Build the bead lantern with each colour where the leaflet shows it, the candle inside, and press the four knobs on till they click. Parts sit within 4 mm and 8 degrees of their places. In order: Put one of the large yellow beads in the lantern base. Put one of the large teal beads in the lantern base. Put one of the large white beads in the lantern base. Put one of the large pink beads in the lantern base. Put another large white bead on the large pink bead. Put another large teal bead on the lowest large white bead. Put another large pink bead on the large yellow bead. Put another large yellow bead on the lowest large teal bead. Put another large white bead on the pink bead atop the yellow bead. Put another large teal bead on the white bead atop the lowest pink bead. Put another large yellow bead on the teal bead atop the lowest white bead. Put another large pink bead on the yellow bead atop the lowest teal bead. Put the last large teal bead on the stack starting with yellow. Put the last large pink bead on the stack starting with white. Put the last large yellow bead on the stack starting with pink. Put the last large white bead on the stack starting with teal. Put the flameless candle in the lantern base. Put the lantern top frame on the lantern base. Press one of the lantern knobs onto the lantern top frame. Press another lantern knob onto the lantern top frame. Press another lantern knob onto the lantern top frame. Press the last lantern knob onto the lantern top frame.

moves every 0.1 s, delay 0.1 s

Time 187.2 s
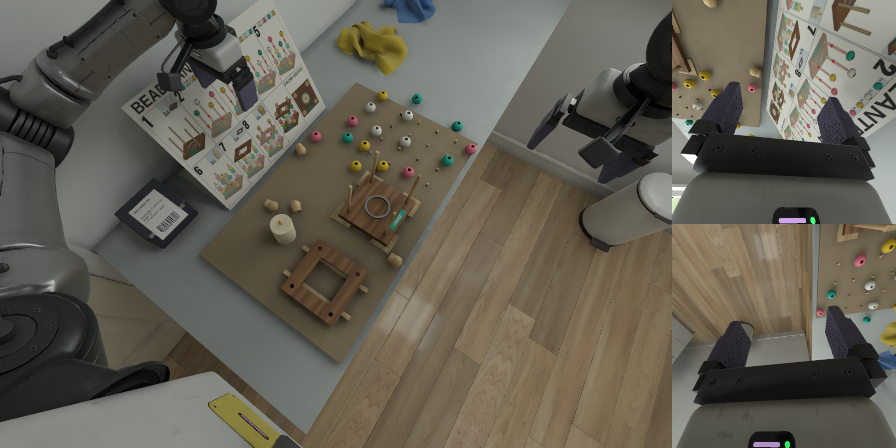C568 R587586309500600500418500557094e605553230 L449602358500600500418500557094e383582317

hold
R500499500 L500499500
R500496500e500496500 L500496500e500496500
R500492500e500491500 L500491500e500491500
R500488500e500487500 L500487500e500487500
R500484500e500484500 L500485500e500484500
R500480500e500481500 L500481500e500481500
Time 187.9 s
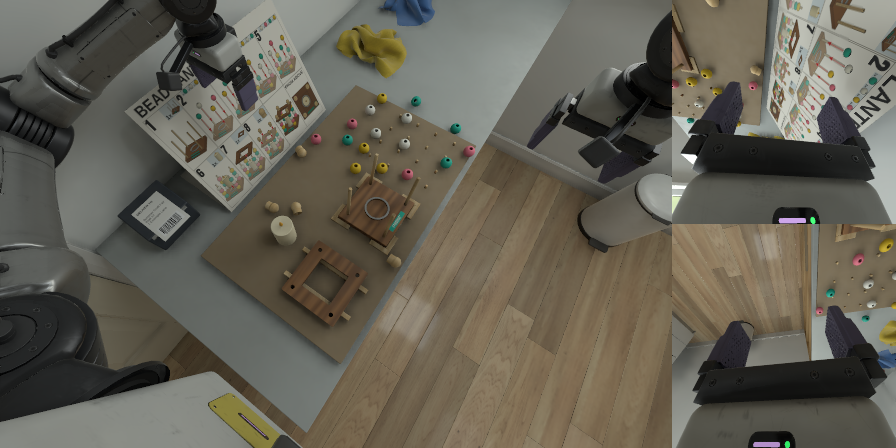C567 R589589313500600500417500556094e607555234 L451604361500600500417500556094e385584320

R500477500e500479500 L500477501e501479500
R500474500e500477500 L500474501e501478501
R500475500e500477500 L500476500e500478501
R500479500e500479500 L500479499e500480500
R500480500e500479500 L500479499e500480500
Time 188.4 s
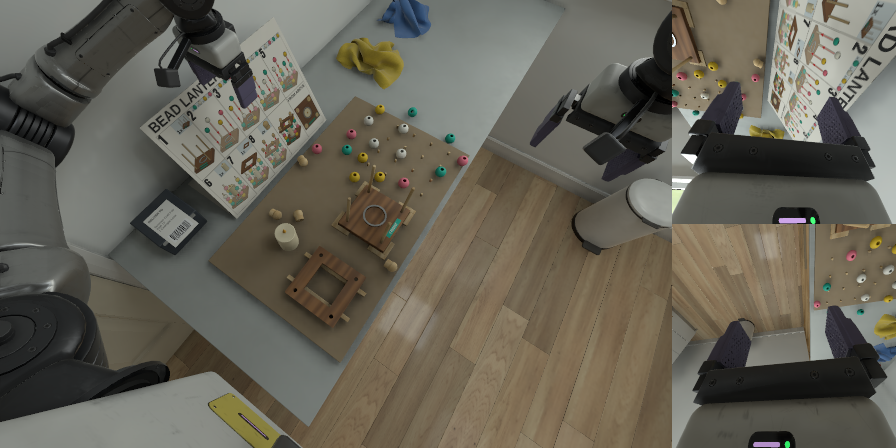C568 R587584314500600500418500557094e605551236 L449599363500600500418500557094e384581323

R500480500e500480500 L500480500e500479500
R500480500e500480500 L500480501e500480500
R500481500e500481500 L500481500e500480500
R500479500e500480500 L500480500e500480500
R500480500e500480500 L500480500e500480500
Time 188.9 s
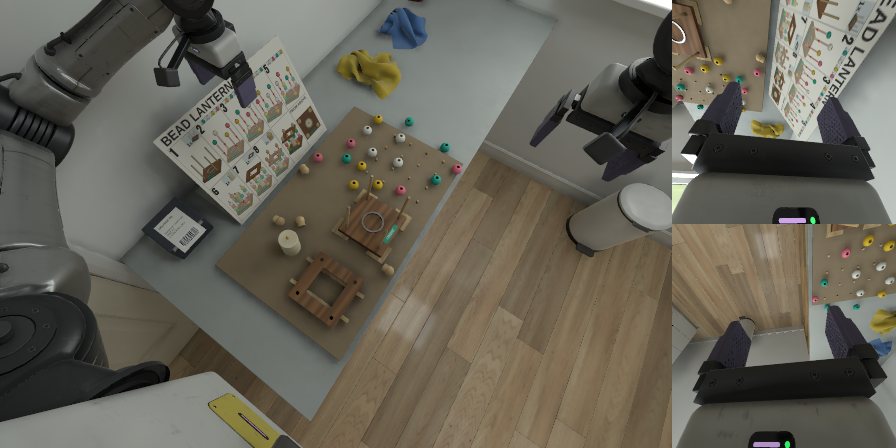C567 R586584315500600500417500556094e604551236 L448599363500600500417500556094e382581322

R500481500e500480500 L500481500e500480500
R500482500e500481500 L500482500e500481500
R500481500e500481500 L500481500e500481500
R500481500e500481500 L500481500e500481500
R500481500e500481500 L500481500e500481500
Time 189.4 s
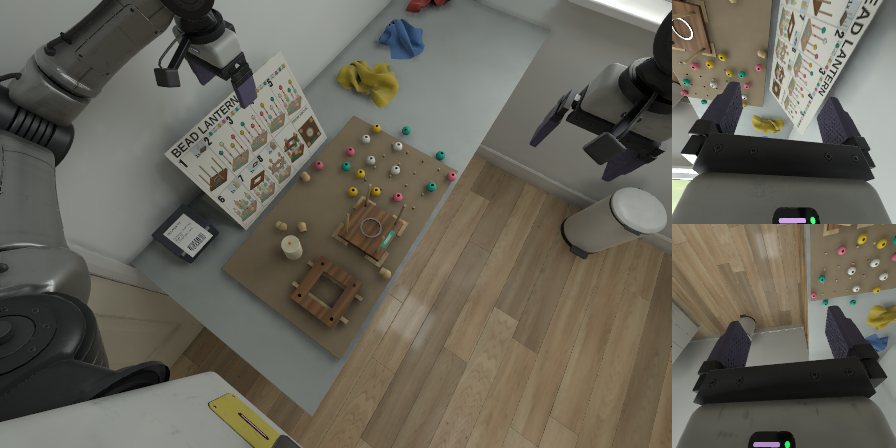C568 R588586312500600500418500557094e607553234 L451602361500600500418500557094e385583321

R500481500e500481500 L500481500e500481500
R500481500e500481500 L500481500e500481500
R500481500e500482500 L500481500e500481500
R500482500e500482500 L500482500e500481500
R500481500e500481500 L500481500e500481500
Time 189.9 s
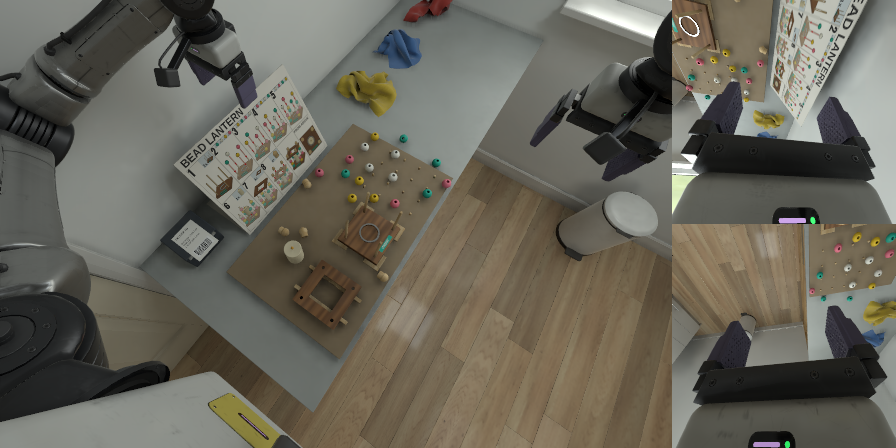C568 R583584314500600500418500557094e601550235 L446600363500600500418500557094e380580323

R500481500e500481500 L500481500e500481500
R500480500e500481500 L500481500e500481500
R500481500e500481500 L500481500e500481500
R500481500e500481500 L500481500e500481500
R500482500e500481500 L500481500e500481500
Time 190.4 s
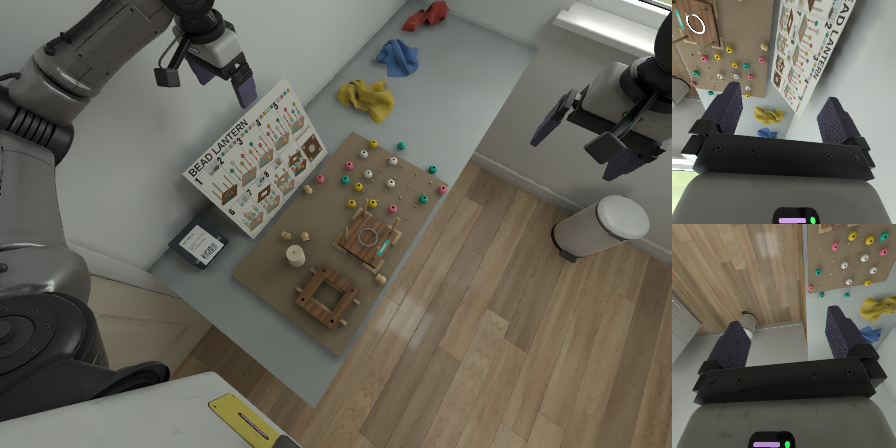C567 R588583312500600500418500557094e606549233 L451598362500600500418500557094e385578322

R500481500e500481500 L500481500e500481500
R500482500e500481500 L500482500e500482500
R500482500e500482500 L500482500e500482500
R500482500e500482500 L500482500e500482500
R500483500e500482500 L500482500e500482500
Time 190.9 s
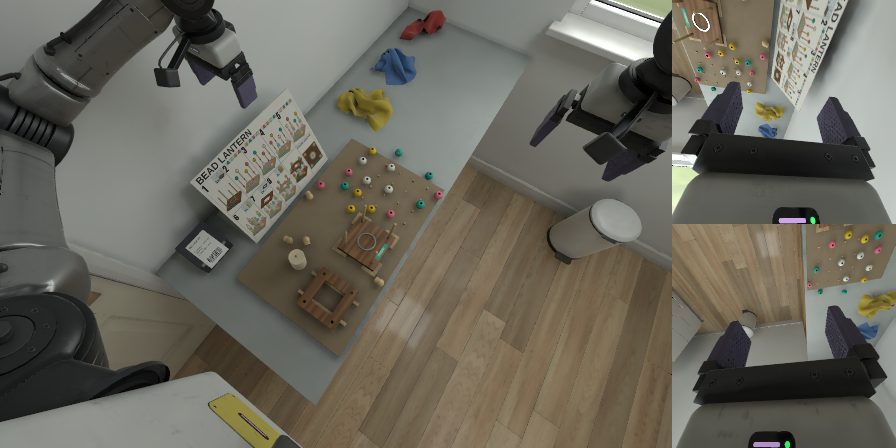C568 R586584313500600500417500556094e605550235 L448600361500600500417500556094e383580320

R500485500e500484500 L500485500e499483499
R500489500e501486500 L500489500e498484498
R500493500e501491500 L500494500e499490499
L500498500
hold
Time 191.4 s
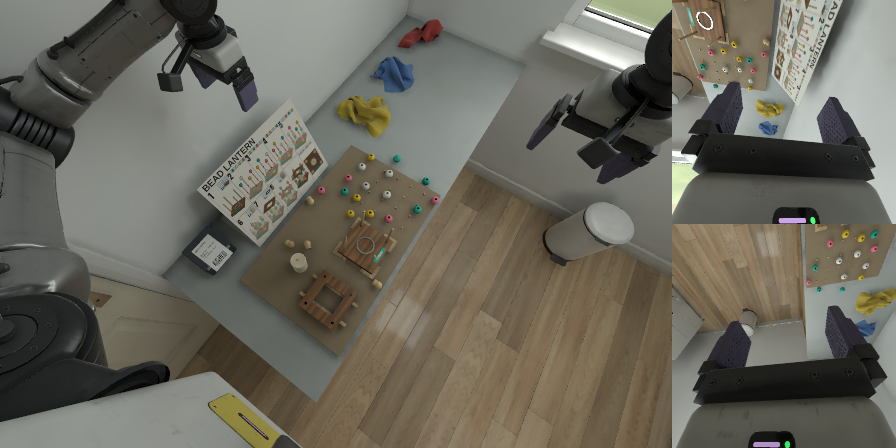C568 R588592311500600500418500557094e606558232 L451608361500600500418500557094e385588321

hold
hold
hold
hold
B505500500
B514500500
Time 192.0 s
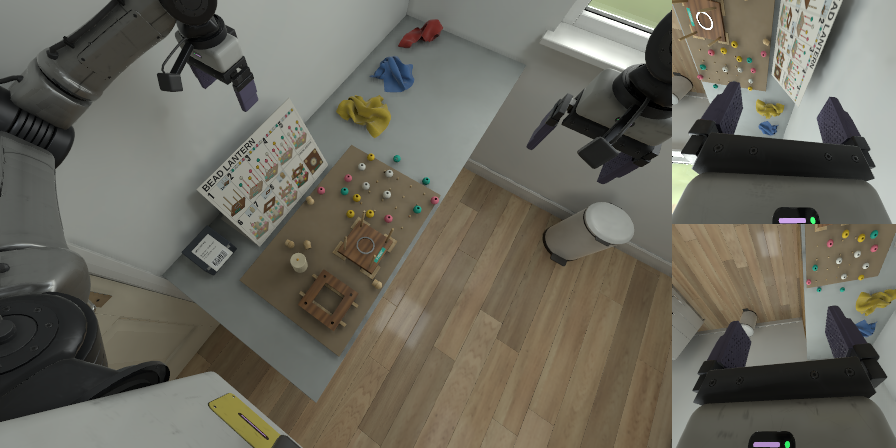C569 R588592311500600500418500557094e606559232 L451608361500600500418500557094e385588321

B524500500
B533499500
B542499500
B550500500
B556500501
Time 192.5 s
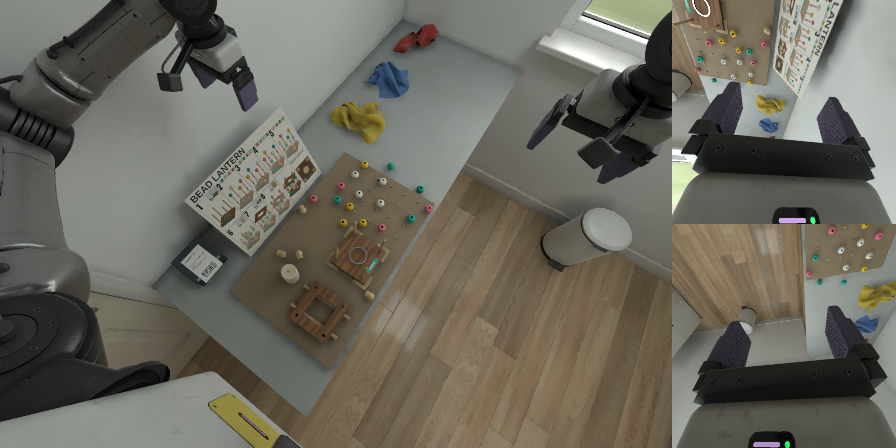C568 R586590319500600500417500556094e607557243 L448606366500600500417500556094e384586327

B561499501
B564499500
B566499500
B568499500
B568500500
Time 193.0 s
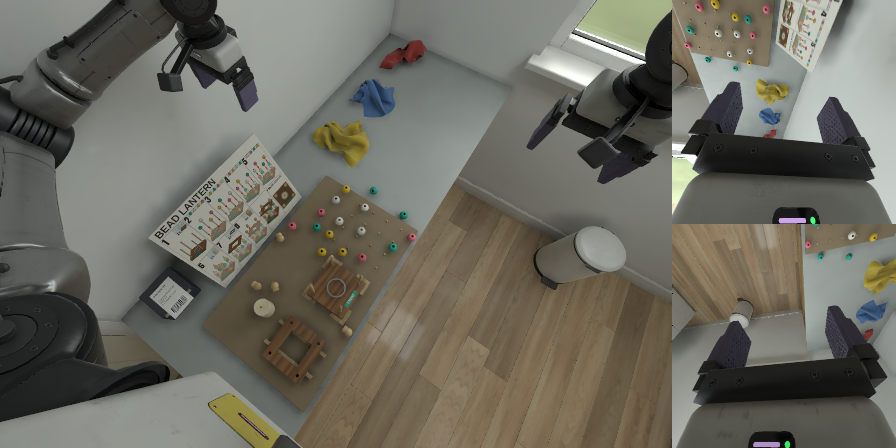C567 R591589314500600500418500557094e609555236 L453605363500600500418500557094e387585322

B565500500
B561499501
L500500499 B557499501
B551499500
B543499500
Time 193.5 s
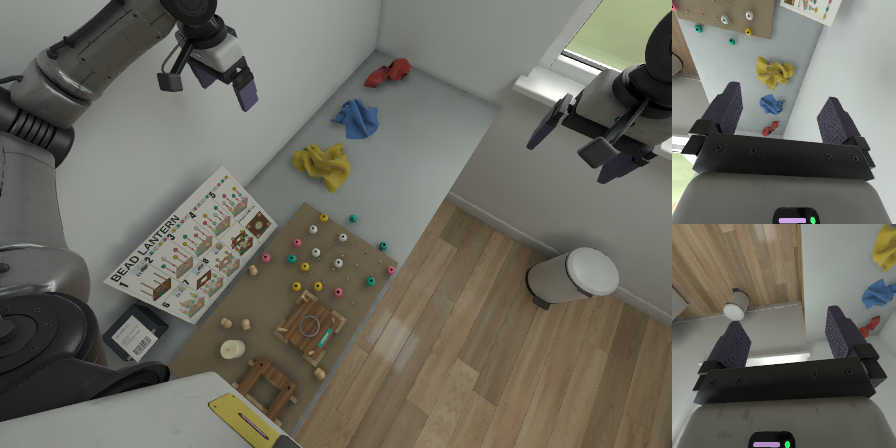C568 R592585319500600500418500557094e612551242 L454600368500600500418500557094e390580329

B535500500
B526500500
B517500500
hold
hold
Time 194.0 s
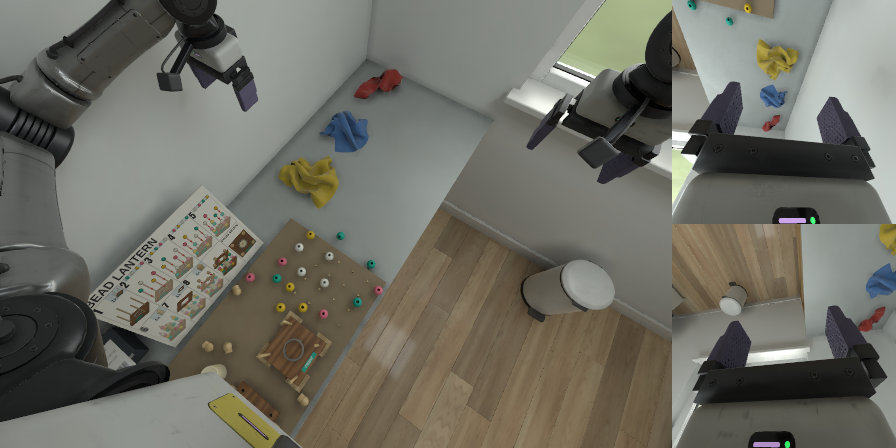C567 R588589312500600500417500556094e607555234 L450604360500600500417500556094e384585318

hold
hold
hold
hold
L502508498499503501460e499498500
